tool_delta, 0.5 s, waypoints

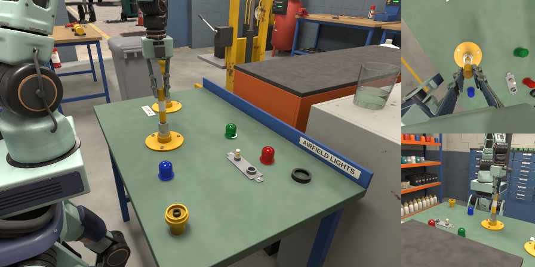R -141 324 886, 1 100 0, 95 0 32, 24. Base. Camera 1335, 0 49 87, 100 0 0

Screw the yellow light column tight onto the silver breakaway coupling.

R502500502500501621476 B500500500
